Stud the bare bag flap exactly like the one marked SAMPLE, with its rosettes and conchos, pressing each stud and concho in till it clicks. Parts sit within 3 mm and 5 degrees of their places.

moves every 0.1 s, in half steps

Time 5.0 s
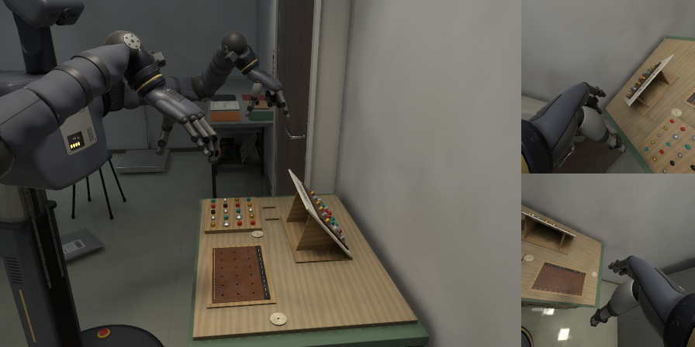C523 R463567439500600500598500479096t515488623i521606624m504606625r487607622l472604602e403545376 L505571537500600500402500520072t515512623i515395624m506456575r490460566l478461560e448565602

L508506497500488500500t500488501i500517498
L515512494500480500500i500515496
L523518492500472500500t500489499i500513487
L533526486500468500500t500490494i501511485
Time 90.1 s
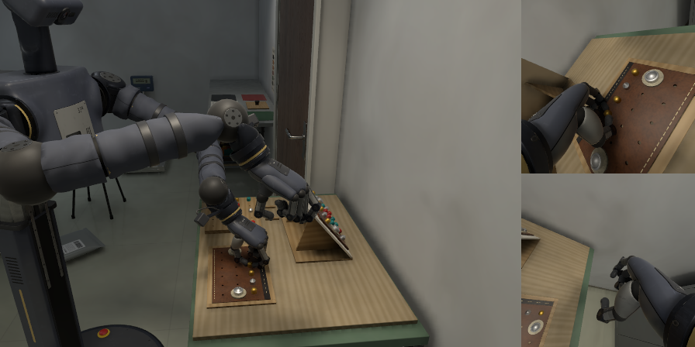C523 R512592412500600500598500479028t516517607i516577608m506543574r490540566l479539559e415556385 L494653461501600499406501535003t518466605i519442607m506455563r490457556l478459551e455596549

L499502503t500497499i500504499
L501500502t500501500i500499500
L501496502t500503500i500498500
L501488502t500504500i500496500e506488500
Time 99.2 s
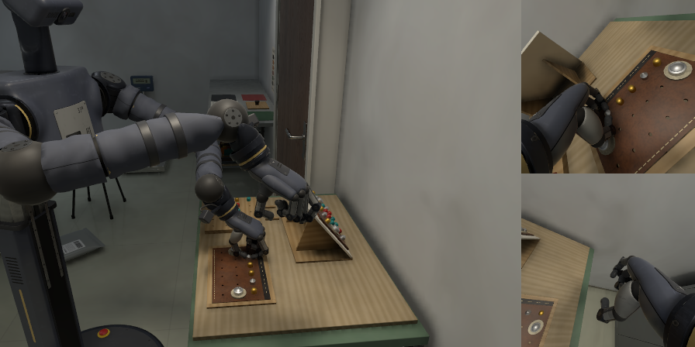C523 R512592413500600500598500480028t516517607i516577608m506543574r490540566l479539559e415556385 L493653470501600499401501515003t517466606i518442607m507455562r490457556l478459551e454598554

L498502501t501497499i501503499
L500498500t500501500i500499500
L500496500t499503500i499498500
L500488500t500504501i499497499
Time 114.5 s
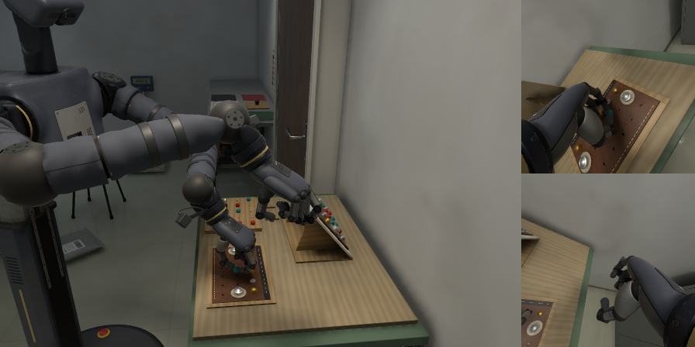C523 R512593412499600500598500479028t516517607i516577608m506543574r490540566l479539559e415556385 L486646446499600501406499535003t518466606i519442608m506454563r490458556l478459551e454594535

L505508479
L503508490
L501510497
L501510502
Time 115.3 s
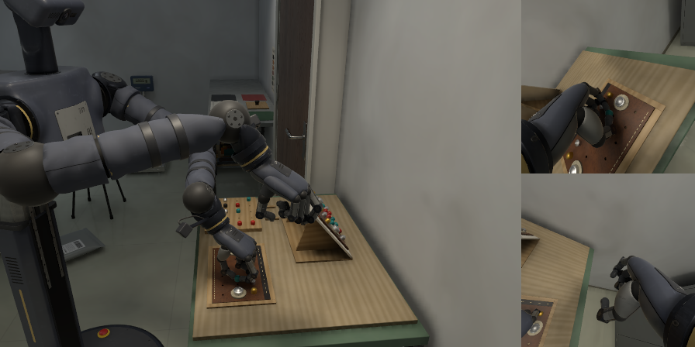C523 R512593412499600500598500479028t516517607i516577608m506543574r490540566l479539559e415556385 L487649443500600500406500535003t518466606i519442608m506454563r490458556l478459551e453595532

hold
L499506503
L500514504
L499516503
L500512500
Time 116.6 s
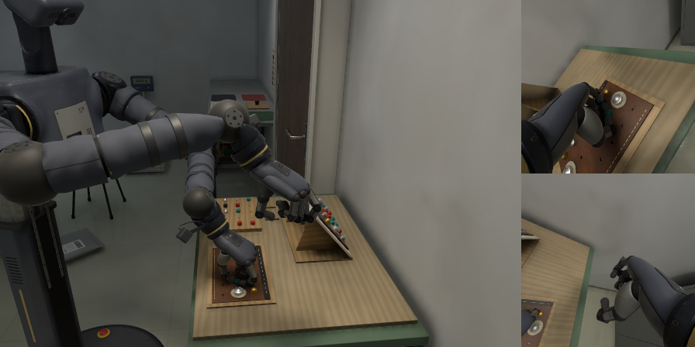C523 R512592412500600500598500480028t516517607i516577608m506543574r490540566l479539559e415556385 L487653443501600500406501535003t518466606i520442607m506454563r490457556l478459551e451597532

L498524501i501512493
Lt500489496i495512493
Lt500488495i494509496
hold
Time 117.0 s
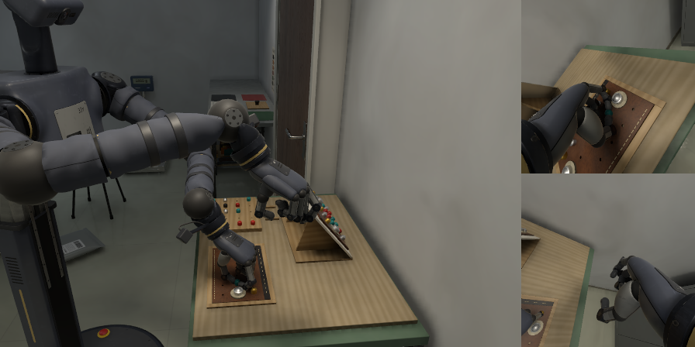C523 R512592413500600500598500480028t516517607i516577608m506543574r490540566l479539559e415556385 L487653443501600499406501535002t517466605i524443607m506454563r490457556l478459551e451597532

Lt502489495i497511495
L503520508t504492496i501510496
L503512508t502497499i501504499
L502502506t500501500i501500500
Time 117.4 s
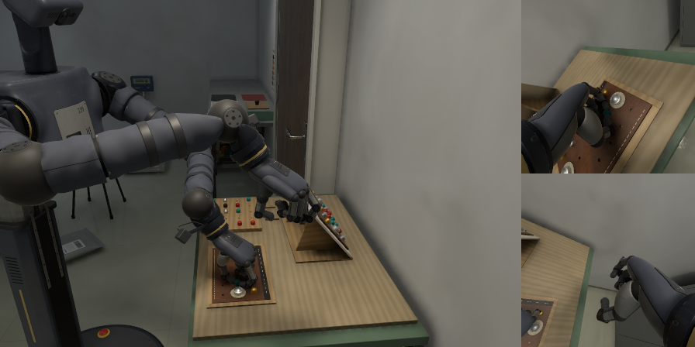C523 R512593412500600500598500479028t516517607i516577608m506543574r490540566l479539559e415556385 L487653443501600499407501536003t516466606i520441607m506454563r490457556l478459551e451597532

L502498506t500502500i501498500
L501496504t500504501i501497500
L501488504t500504500i501496500e506488500
L501480502t500502500i500497500m500500501r500500501l500500501
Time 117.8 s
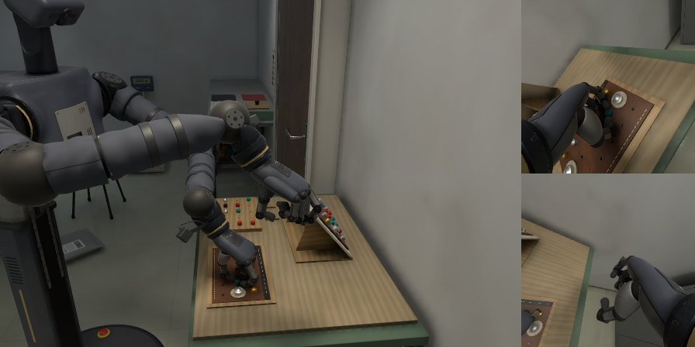C523 R512593412499600500598501479028t516517607i516577608m506543574r490540566l479539559e415556385 L487652443500600500406500535008t515470606i521438607m506454563r490457556l478459551e452596533

L500474504t501501500i498498500m500501505r500500503l500500503
L497472510i498498500m500502507r500501503l500501503
L498476524i498498500m500502508r500502506l501502505
L499482539t501501500m500500506r500501504l500501503
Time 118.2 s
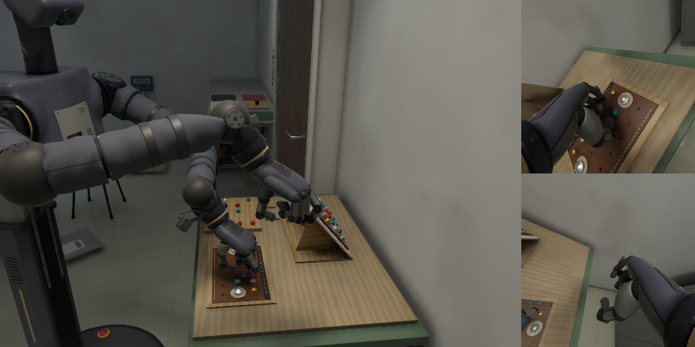C523 R512593412499600500598500480028t516517607i516577608m506543574r490540566l479539559e415556385 L487646446500600500406500535010t516470606i519435607m506457570r490459560l478460555e454594536

L498488558i499500500m500500504r500500504l500500503
L497494573r500500502l500500502e512498572
L497498584m500500501r500500502e508496585
L498498592r500500502e502498591
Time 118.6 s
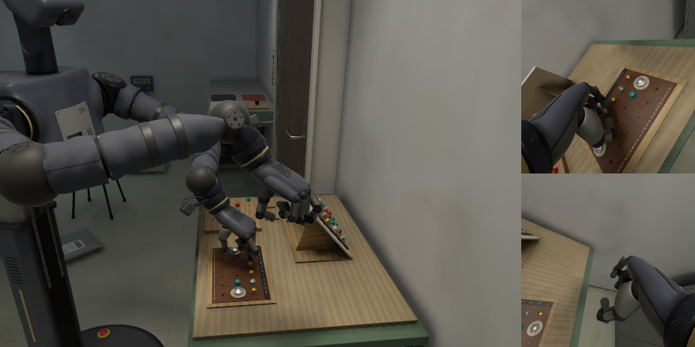C523 R512593412499600500598501480028t516517607i516577608m506543574r490540566l479539559e415556385 L487645461500600500406500535011t517471606i518435607m506457574r490459564l478460558e456594551

L497500595l501500501e497498595
L497500595r500501501
L495500596r500501501
L495500596l500501501
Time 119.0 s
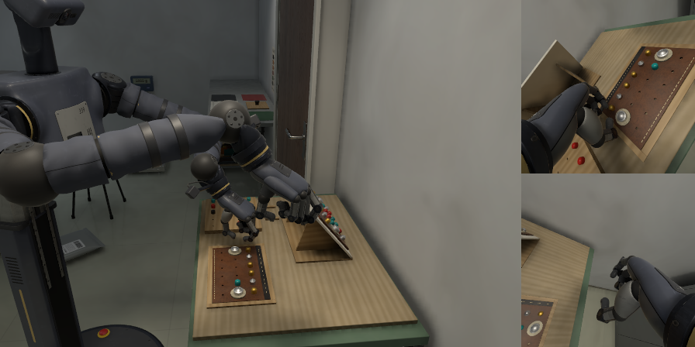C523 R512593412499600500598501480028t516517607i516577608m506543574r490540566l479539559e415556385 L486645482500600500406500535011t517471606i518435607m506456574r490460566l479460559e454593572

L497500595e476484590
L498498592e472478587
L496498582e471480577
L496500570
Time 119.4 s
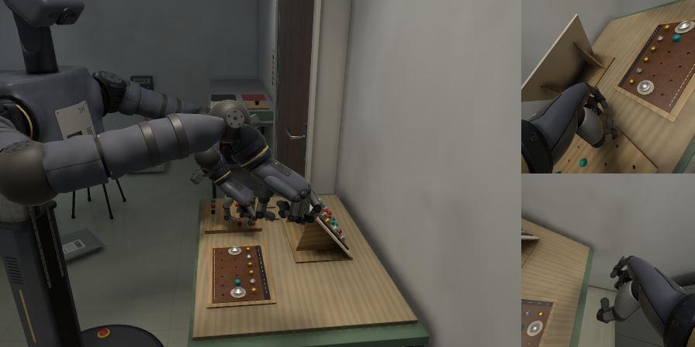C523 R512593412499600500598500480028t516517607i516577608m506543574r490540566l479539559e415556385 L485644502500600500406500535011t517471606i518435607m506456574r490460566l478461560e448590591

L497504550
L500506534
L501508519
L499508509
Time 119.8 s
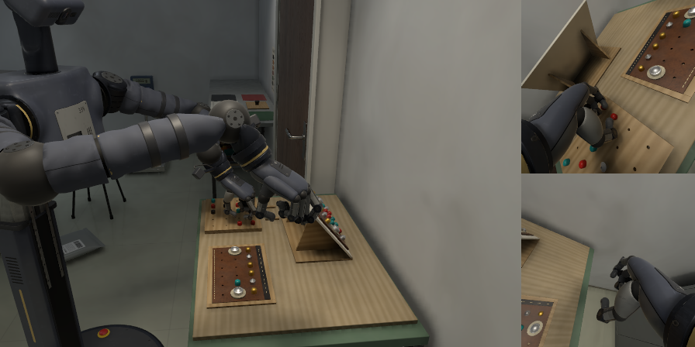C523 R512593412499600500598500479028t516517607i516577608m506543574r490540566l479539559e415556385 L485645510500600500406500535011t517471606i518435607m506456574r490460566l478461560e444588598

L499508503
L500508500500502500500
L500508500
hold
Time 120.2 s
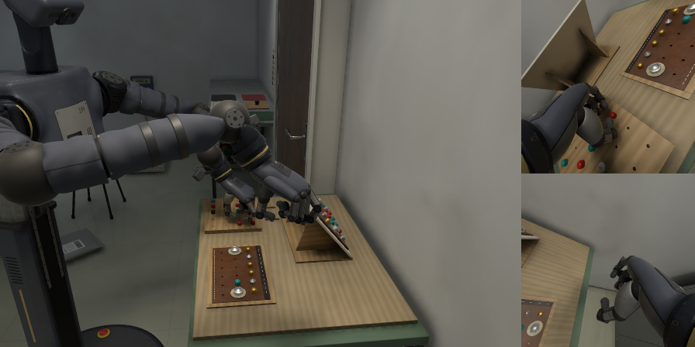C523 R512593412499600500598501479028t516517607i516577608m506543574r490540566l479539559e415556385 L485647511500600500407500536011t517471606i518435607m506456574r490460566l478461560e444589598

L500502500
hold
hold
hold
L498510501
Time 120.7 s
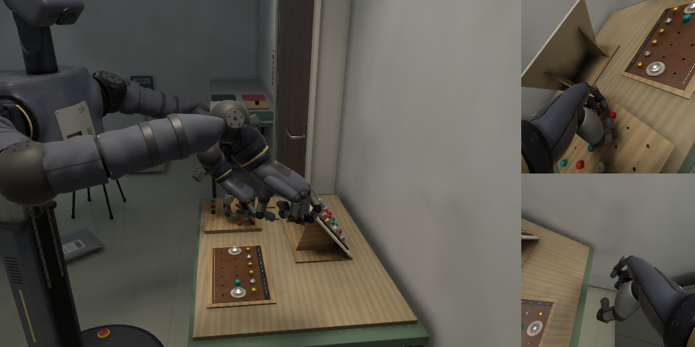C523 R512593412499600500598500479028t516517607i516577608m506543574r490540566l479539559e415556385 L485647511500600500407500536011t517471606i518435607m506456574r490460566l478461560e444589598

L497518499t500496500i500504500
L499516498
L502510499t500496500i500505500
Li500505500
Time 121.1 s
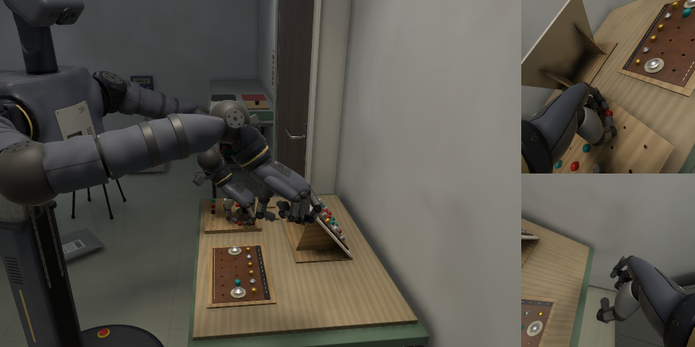C523 R512593412499600500598500479028t516517607i516577608m506543574r490540566l479539559e415556385 L485651510500600500407500536004t517467606i518440608m506456574r490460566l478461560e444591598

Lt500498500i500505500
L498500501t500502500i500501500
Lt501499499i501503498m500500499r500500499l500500499
Lt501494497i501506496m500500497r500500497l501500497
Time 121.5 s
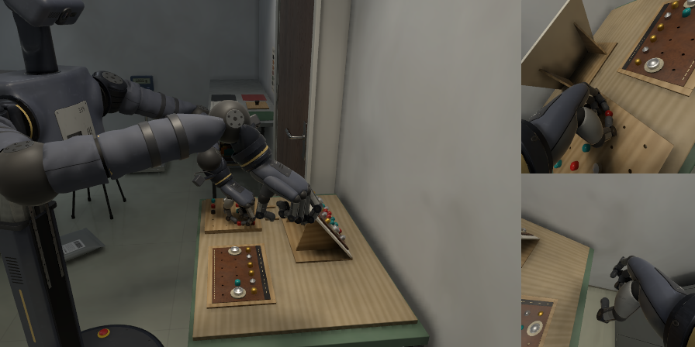C523 R512593412499600500598500479028t516517607i516577608m506543574r490540566l479539559e415556385 L485651510500600500407500536003t517468606i519442607m506456573r490460566l478461559e443591598

Lt501491496i501507496
L500500500m500500497r500500497l501499497
L500498500t501491497i502509496m500500497r500500497l501499497
L500492500m500500497r500500497
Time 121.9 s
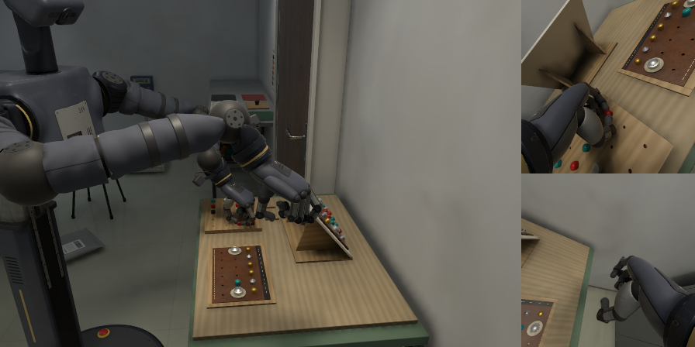C523 R512593412499600500598500479028t516517607i516577608m506543574r490540566l479539559e415556385 L485651510500600500407500536002t518466606i519442608m506456569r490460561l479460555e443591598

L500486500t501491496m500500497r500500497l500500498
L500478496i501510495m500500497r500500497l500500498
L500472487
L500476472m500500497r500499498l500499498
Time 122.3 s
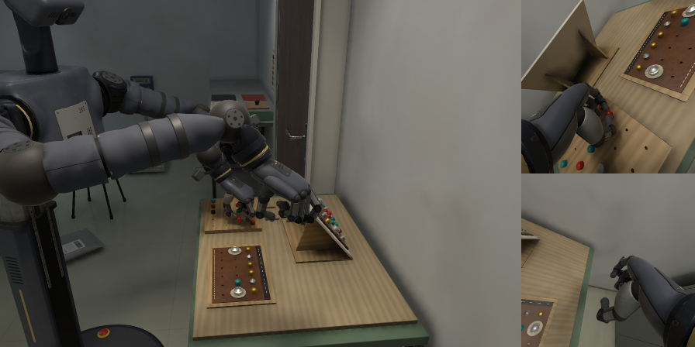C523 R512593412499600500598500479028t516517607i516577608m506543574r490540566l479539559e415556385 L485646509500600500407500536002t518466606i518442608m506456566r490460558l479460553e444590597

L501484457e525498463
L501490440e531504446
L502496425m500499499r500499499l500499499e532512431
L502502412e531518416
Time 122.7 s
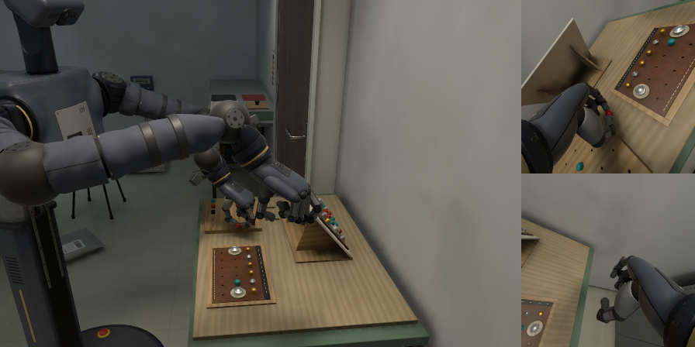C523 R512593412499600500598500479028t516517607i516577608m506543574r490540566l479539559e415556385 L485644495500600500407500536002t518466606i518442608m506456563r490459557l478459551e450591586

L503502403e529514406
L501502399r499499499
L501502399
L501504399
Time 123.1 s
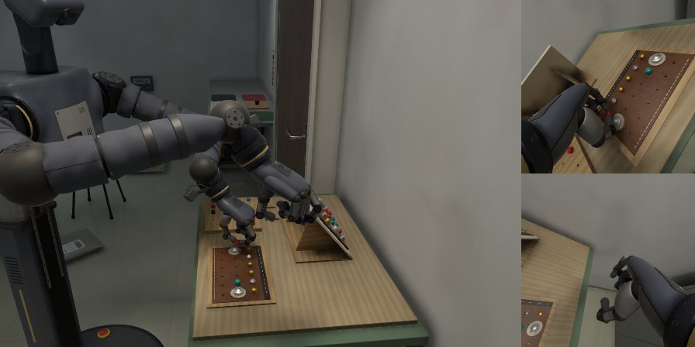C523 R512593412499600500598500479028t516517607i516577608m506543574r490540566l479539559e415556385 L486645473500600500407499536002t518466606i518442608m506455563r490458556l478458551e455594565

L503502403
L501502415e502498414
L501502427e499494428
L500504447e497498446
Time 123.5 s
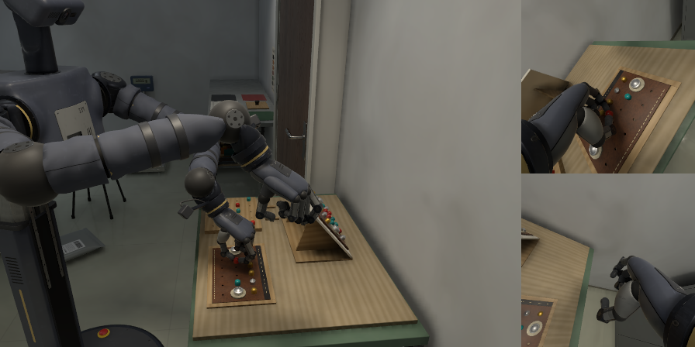C523 R512593412500600500598500479028t516517607i516577608m506543574r490540566l479539559e415556385 L486646455500600500407499536002t518466606i518442608m506455563r490458556l478458551e456594546

L500506466
L501508480
L501508491
L499510498
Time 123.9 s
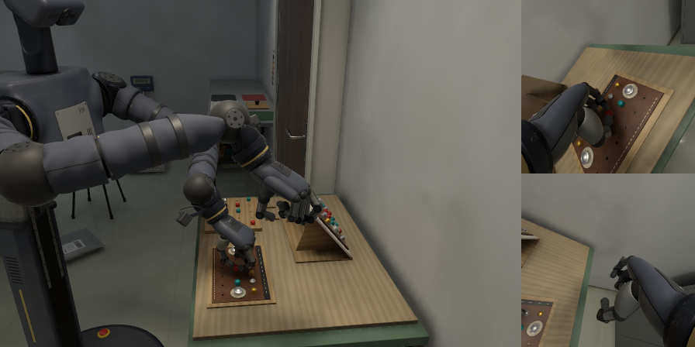C523 R512593412499600500598500479028t516517607i516577608m506543574r490540566l479539559e415556385 L486647451500600500407500536002t518466606i518442608m506455563r490458556l478458551e455595541

L498510501
L498508501
L500504500
hold
hold
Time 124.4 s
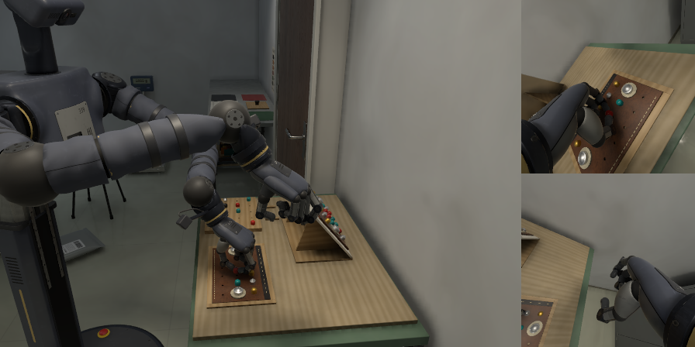C523 R512593412499600500598500479028t516517607i516577608m506543574r490540566l479539559e415556385 L486649451500600500407500536002t518466606i518442608m506455563r490458556l478458551e454596541

L501508504
L503514508
L502516506
L501512502
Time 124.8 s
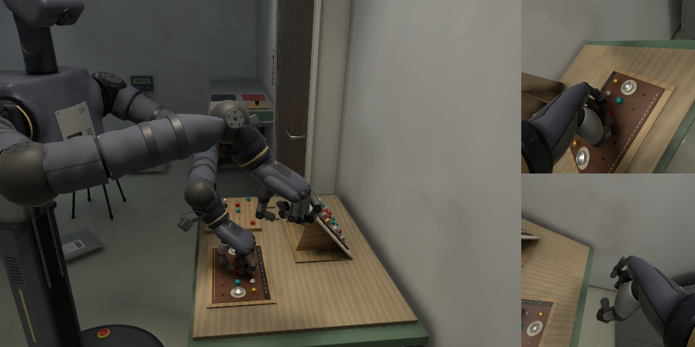C523 R512593412499600500598500479028t516517607i516577608m506543574r490540566l479539559e415556385 L486651452500600500407500536002t518466606i518442608m506455563r490458556l478458551e454597541

L500508500
hold
L500504500
hold
hold
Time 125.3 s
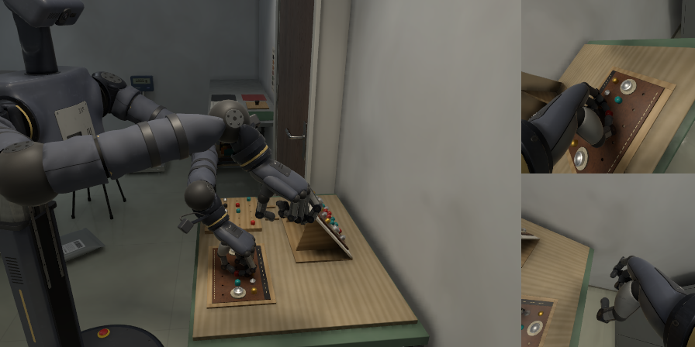C523 R512593412500600500598500479028t516517607i516577608m506543574r490540566l479539559e415556385 L486652452500600500407500536002t518466606i518442608m506455563r490458556l478458551e454597541

L500514500t501489495i503512492r500499500
L500524500
L498526501
L500524500
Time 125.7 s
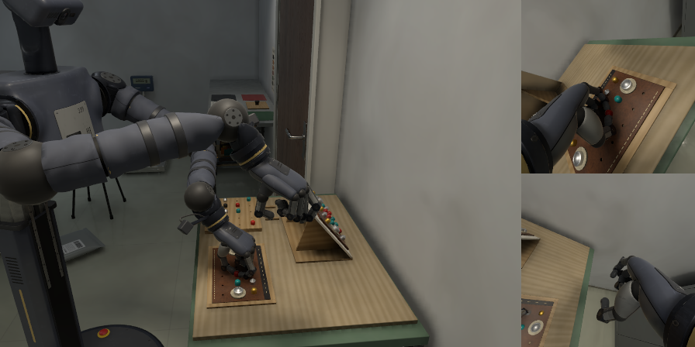C523 R512592413500600500598500480028t516517607i516577608m506543574r490540566l479539559e415556385 L486653452501600499407501536002t517466605i521442607m506455563r490457556l478458551e453598541

Lt501488495i499512494
hold
hold
L501522502
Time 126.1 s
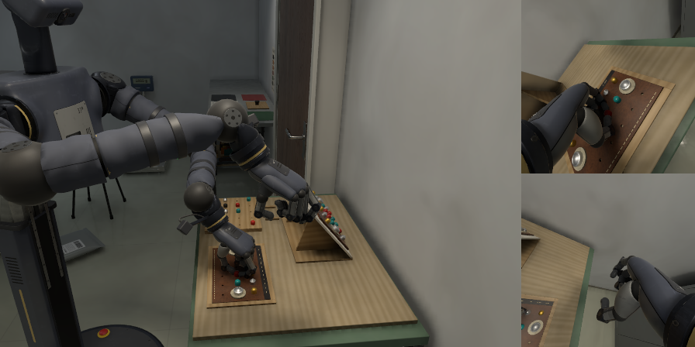C523 R511592412500600500598500479028t516517607i516577608m506543574r490540566l479539559e415556385 L486653451501600499407501536002t516466605i518442607m506455563r490457556l478458551e453598541

L501520502t503491497i502510496
L501512502t501497499i501504499
L501502502t500501500i500499500
L501498502t499503501i499498500
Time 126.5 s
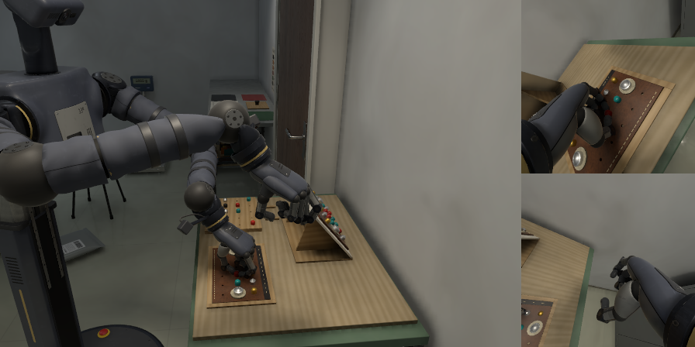C523 R512593412499600500598500479028t516517607i516577608m506543574r490540566l479539559e415556385 L486653452500600500407500536003t516466605i519441607m506455563r490457556l478458551e453598541

L503496501t499504501i499497500
L501488502t500504501i500497500
L498480501t500502499i500498500
L500474504t501500499i500497500m500501504r500502502l500501502e508484505
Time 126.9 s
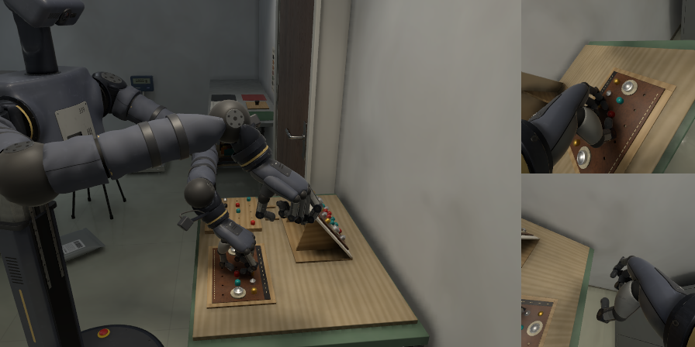C523 R512593412499600500598500479028t516517607i516577608m506543574r490540566l479539559e415556385 L486650452500600500407500536009t515471606i518438607m506455563r490457556l478459551e454597542

L502472512t501500500i499497500m500501507r500501504l501502505e510482511
L503476526m500501507r500501503l500501504e510488526
L505484543t501501501m500500506r500501506e508492540
L509490560m500500504l500500502
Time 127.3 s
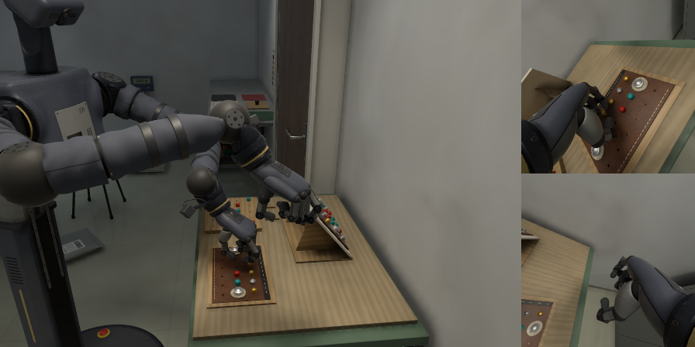C523 R512593412499600500598501480028t516517607i516577608m506543574r490540566l479539559e415556385 L487645459500600500407500536010t517471606i518435607m506457572r490460562l478460555e456594547

L511494575m500500503r500501505
L512498589t501500500r500500502
L512498598r500500502l500500502e493492592
L514500601e490486593
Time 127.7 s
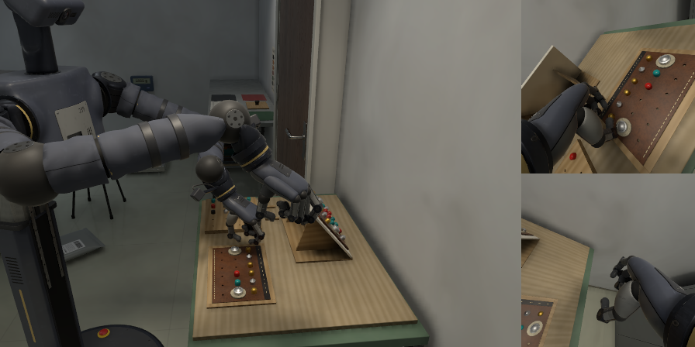C523 R512593412499600500598501480028t516517607i516577608m506543574r490540566l479539559e415556385 L490645479500600500407500536010t517471606i517435607m506457574r490460566l478460558e456593566

L514500601e483486594
L512500602l501500501e478484591
L512500598
L511500588
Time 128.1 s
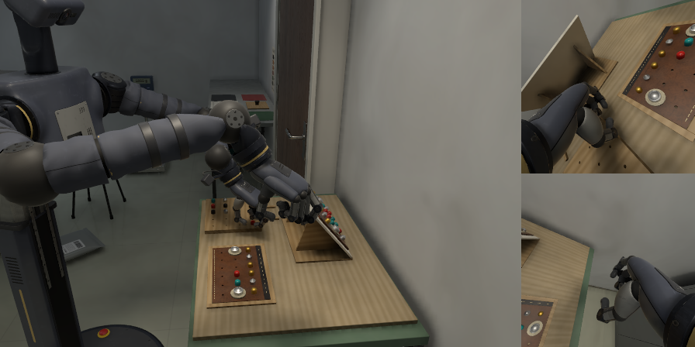C523 R512593412499600500598501480028t516517607i516577608m506543574r490540566l479539559e415556385 L493645500500600500407500536010t518471606i517435607m506457574r490460566l479460559e451590586

L510500573l500501501
L507502553
L504504535
L503506520
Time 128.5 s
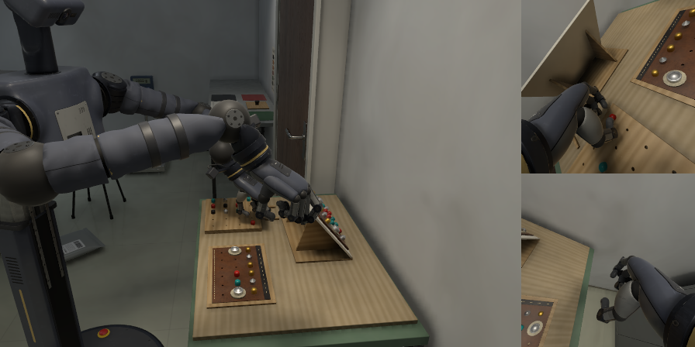C523 R512593412499600500598500479028t516517607i516577608m506543574r490540566l479539559e415556385 L495645511500600500407500536010t518471606i517435607m506457574r490460566l478461560e446588596

L502508510
L501510504
L501510502
L500506500
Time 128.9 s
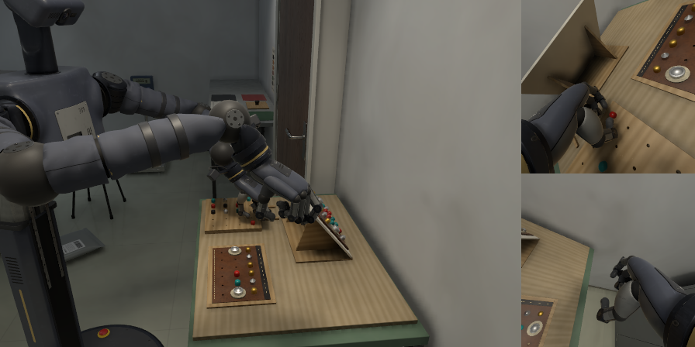C523 R512593412499600500598500479028t516517607i516577608m506543574r490540566l479539559e415556385 L495647512500600500407500536010t518471606i517435607m506457574r490460566l478461560e445588597

L500504500500498500500
hold
hold
hold
L499508498
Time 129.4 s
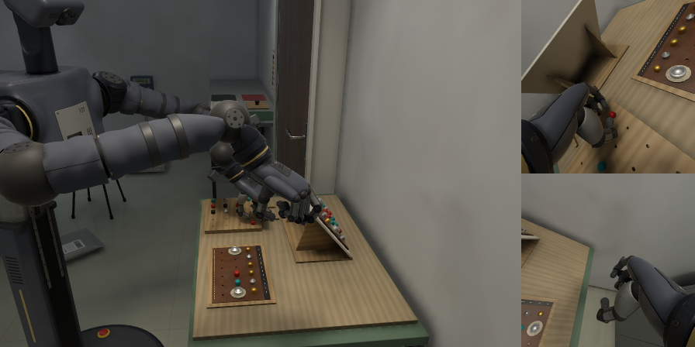C523 R512593412499600500598500479028t516517607i516577608m506543574r490540566l479539559e415556385 L495648512500600500406500535010t518471606i517435607m506457574r490460566l478461560e445589597

L499518498t500496500i500504500
L497518499t500495500
L499510498i501505500
L500504500i501505500
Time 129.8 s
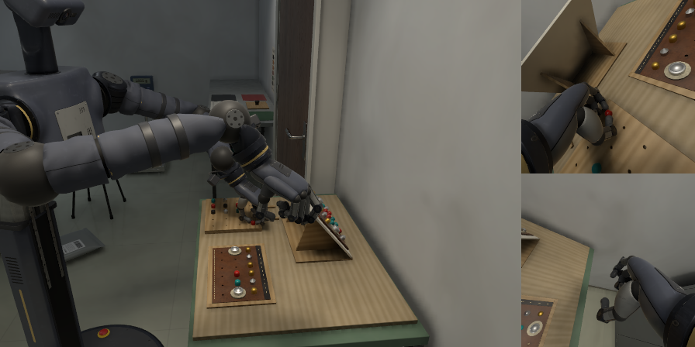C523 R512593412499600500598500479028t516517607i516577608m506543574r490540566l479539559e415556385 L495651511500600500406500535004t518467606i518439608m506457574r490460566l478461560e445590596

Lt500499500i501505500
Lt500503500i499500500
Lt500499498i500502498m500500499r500500499l500500499
Lt501494497i501505497m500500497r500500497l501500497
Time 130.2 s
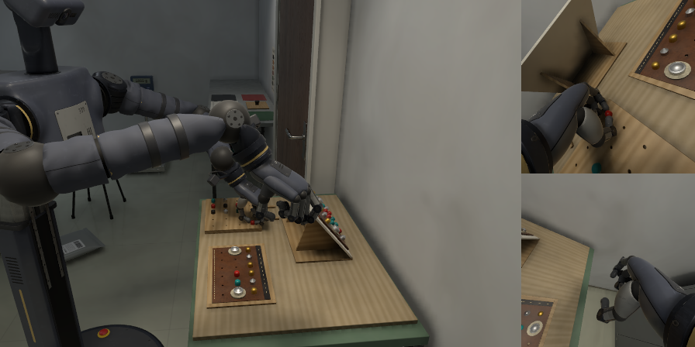C523 R512593412499600500598500479028t516517607i516577608m506543574r490540566l479539559e415556385 L495651511500600500406500535003t517467605i518441607m506457573r490460566l478461559e445590596

Lt501492497i502508496
Lm500500497r500500497l501499497
Lt500492497i501509496m500500497r500500497l501499497
L500494500t501492497m500500497r500500497
